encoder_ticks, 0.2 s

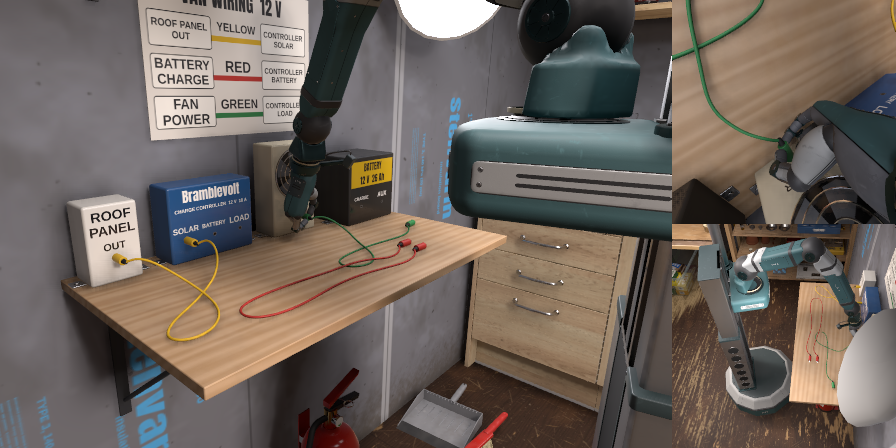R joints 25 57 94 10 -115, 575 -286 38, 22 -71 -67, 20 70 -68, 3, tips 17 33 106, 19 58 107, 7 45 62. Torso joints 786. Base. Camera 32 614 322, 44 -85 -27, -89 -46 1
2337,2699,3115,2156,739,3,17,33,106,19,58,107,7,45,62,786,0,0,2048

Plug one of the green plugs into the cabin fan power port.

2338,2708,3094,2168,738,0,19,42,102,20,49,103,7,45,62,786,0,0,2048
